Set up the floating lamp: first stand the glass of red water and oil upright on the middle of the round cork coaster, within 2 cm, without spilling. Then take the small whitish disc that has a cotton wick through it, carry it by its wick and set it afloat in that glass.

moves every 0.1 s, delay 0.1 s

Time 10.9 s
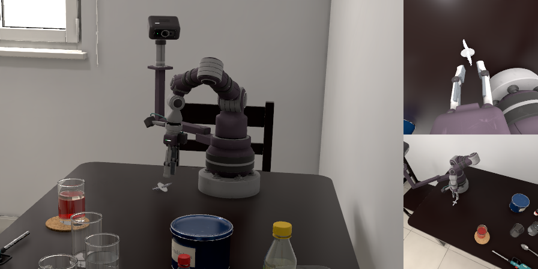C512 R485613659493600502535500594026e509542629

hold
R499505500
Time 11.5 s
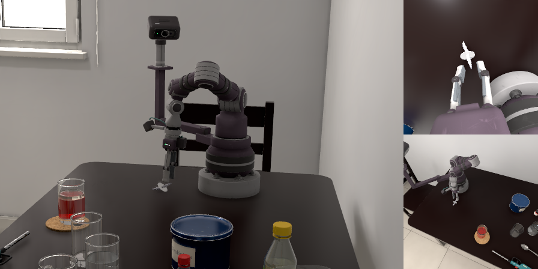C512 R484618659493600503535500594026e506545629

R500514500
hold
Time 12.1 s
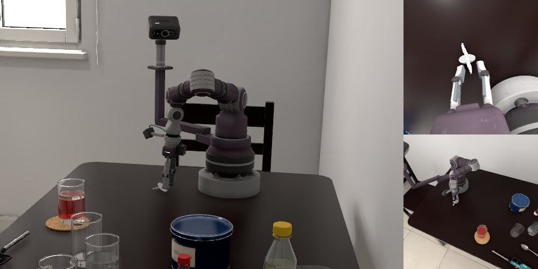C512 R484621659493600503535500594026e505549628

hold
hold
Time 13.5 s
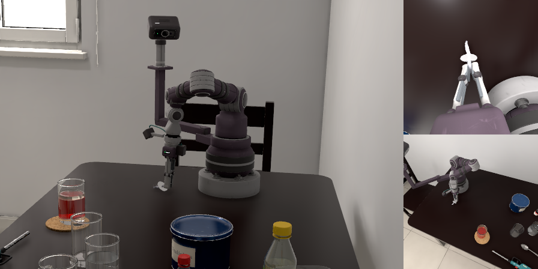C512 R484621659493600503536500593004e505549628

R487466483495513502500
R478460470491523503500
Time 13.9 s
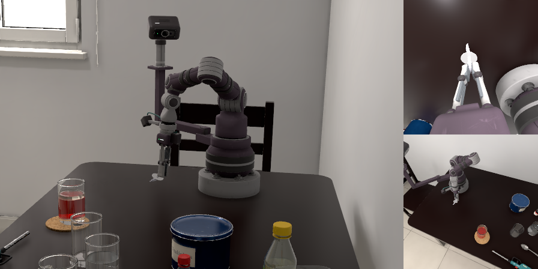C512 R478609651490599497554508584006e511539630

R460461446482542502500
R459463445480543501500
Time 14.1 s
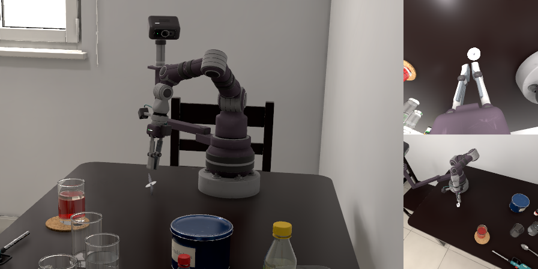C512 R471602643487599491572516568003e512537632

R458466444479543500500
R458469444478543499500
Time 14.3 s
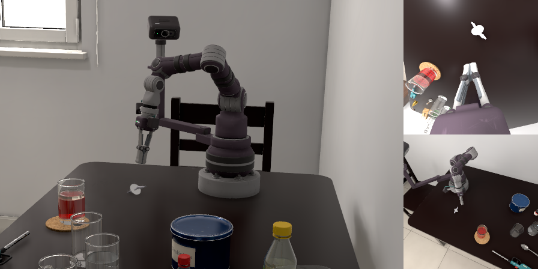C512 R464597634483597484585523547000e510534635

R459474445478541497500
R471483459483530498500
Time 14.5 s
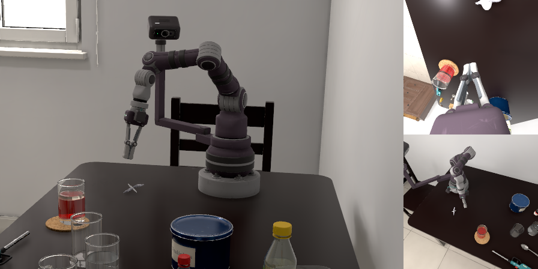C512 R457592626479595477594526522000e507534638

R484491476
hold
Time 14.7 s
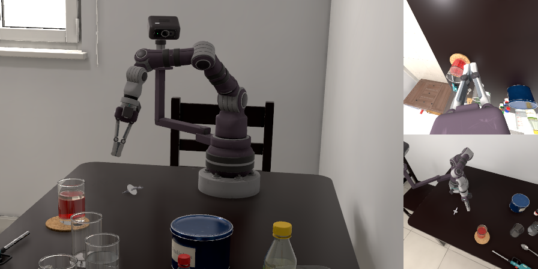C512 R453590621477593473596526508000e504534639

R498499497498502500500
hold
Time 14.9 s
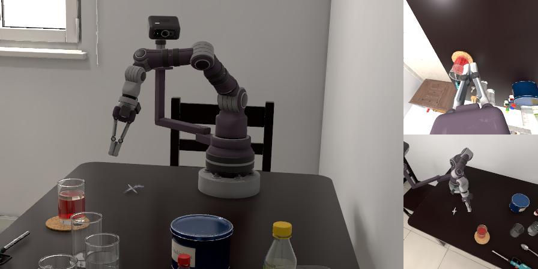C512 R453590620476593472596526506000e504534639

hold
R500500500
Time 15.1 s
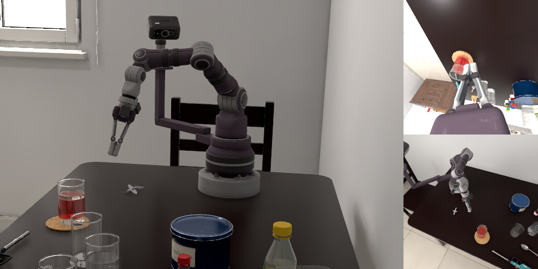C512 R453590620476593472596526506000e504534639

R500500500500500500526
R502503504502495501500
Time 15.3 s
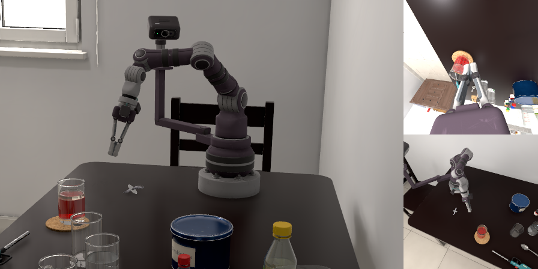C512 R453590620476593472596526506000e504534639

R504508510506488504500
R508514518510479506500
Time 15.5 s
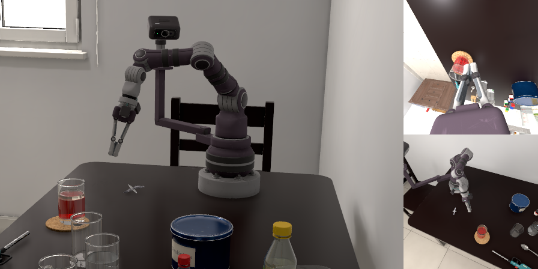C512 R453591621477593473596527511003e504534638

R511519525514472508500
R513523529516466509500
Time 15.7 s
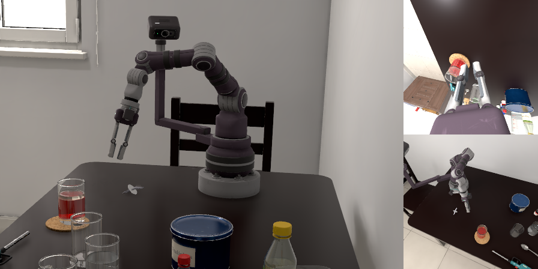C512 R455594625476594476592530527020e506535637

R514524531517464509500
R514525532518462508500
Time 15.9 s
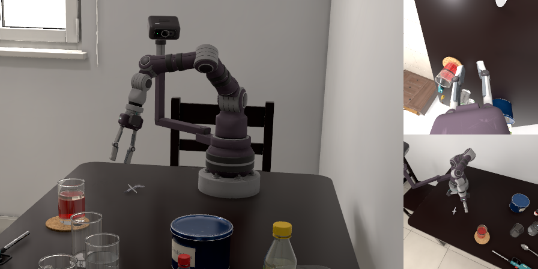C512 R457598630476595480582531547026e507536635

R514525532518462507500
R514525532518462506500
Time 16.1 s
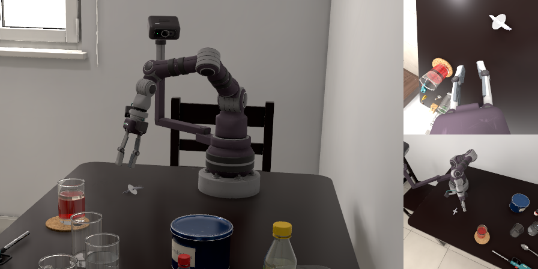C512 R460602635476596485569528567026e508538633

R514524532518462505500e501519487
R514524532519462504500
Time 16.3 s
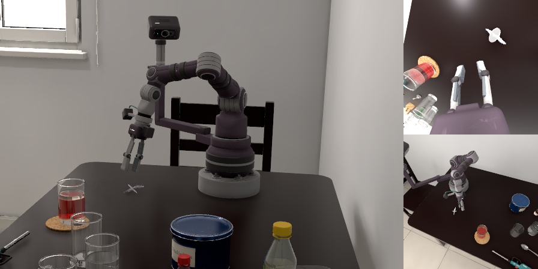C512 R462606640476596489552522582026e508541631

R514524532519462503500
R513522529517465502500
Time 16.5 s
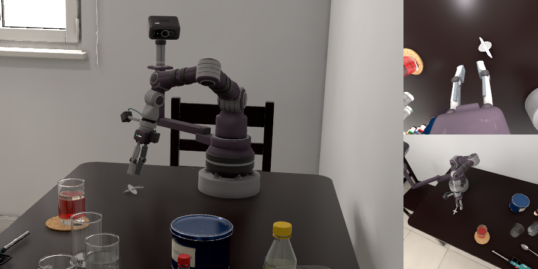C512 R465610645476597494532513594026e508544629

R511519525514470501500
R508513517510478501500
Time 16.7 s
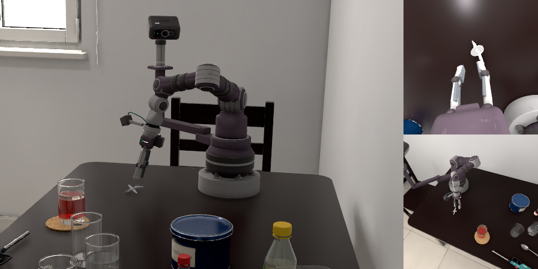C512 R467614649476597498514505599026e508547628

R504507510
R502503504
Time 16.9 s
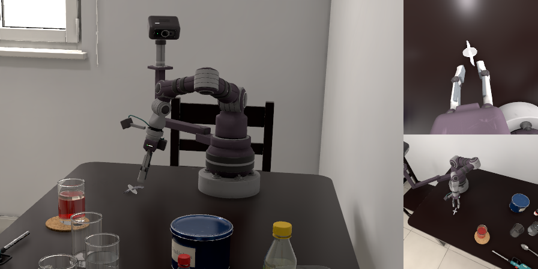C512 R468615652476597500505501600026e507548627

hold
hold
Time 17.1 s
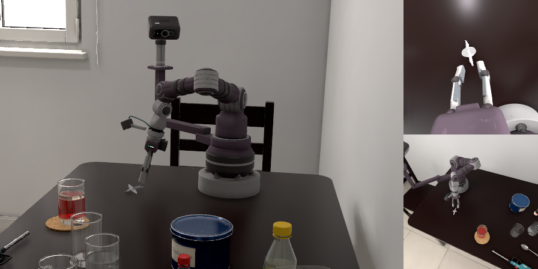C512 R468616652476597500504500600026e507548627

hold
hold
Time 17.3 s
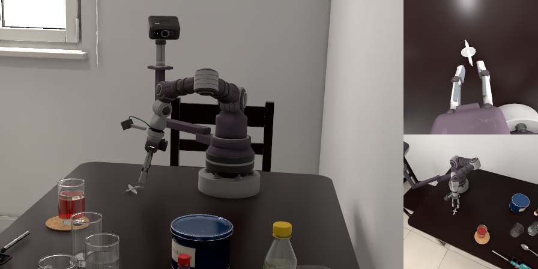C512 R468616652476597501504500600026e507548627

hold
R499505500
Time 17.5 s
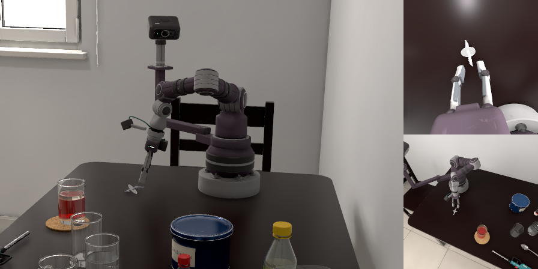C512 R468616652476597501504500600026e507548627

R498511501
R497515501
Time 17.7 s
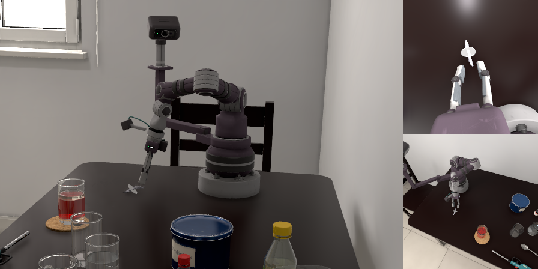C512 R468617652476597501504500600026e507549627

R496517501
R496515500
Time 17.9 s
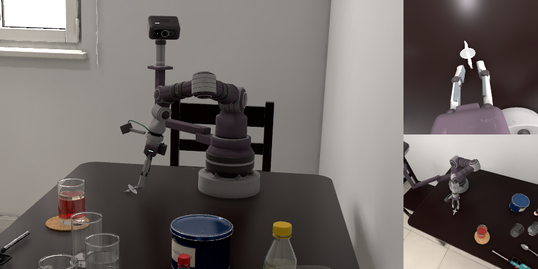C512 R467620652476597501504500600026e505551627

R497513500
R498509500
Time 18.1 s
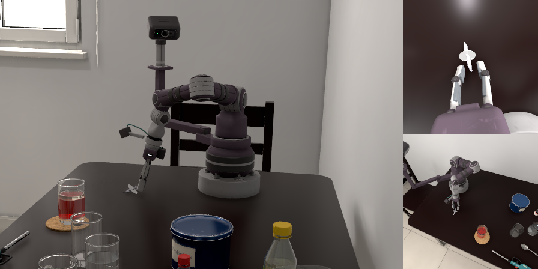C512 R466622652476597501504500600026e504553627

hold
hold
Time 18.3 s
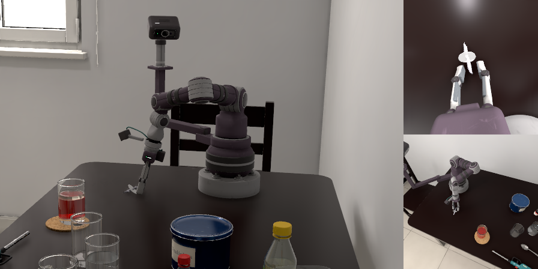C512 R466623652476597500504500600026e504554627

R500500500500500500474
hold
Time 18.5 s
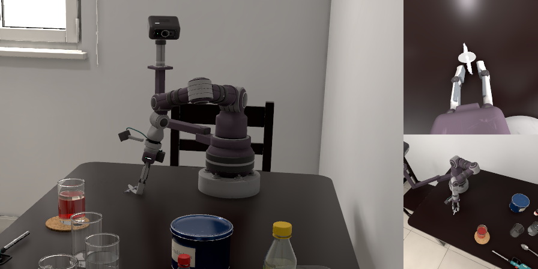C512 R466623652476597500504500600026e504554627

hold
hold
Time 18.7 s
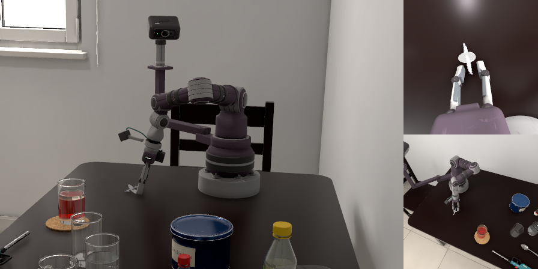C512 R466623652476597500504500600023e504554627

hold
hold
